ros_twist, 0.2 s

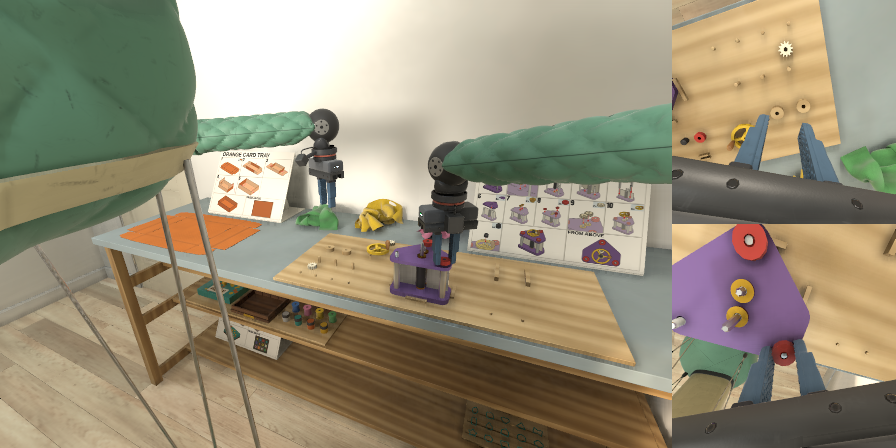R 593 -326 122, 0 0 -100, 47 -88 1, 23. L 708 14 191, 0 0 -100, 52 86 0, 33. Base. Camera -77 -389 458, 84 41 -36, 42 -91 -5

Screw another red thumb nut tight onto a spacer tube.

right_twist: {linear: {x: 0.000, y: 0.000, z: 0.000}, angular: {x: -0.03, y: 0.00, z: -2.05}}
right_gripper: {position: 0.000}
left_twist: {linear: {x: 0.000, y: 0.000, z: 0.000}, angular: {x: 0.00, y: 0.00, z: 0.00}}
left_gripper: {position: 0.033}
cmd_vel: {linear: {x: 0.000, y: 0.000}, angular: {z: 0.00}}
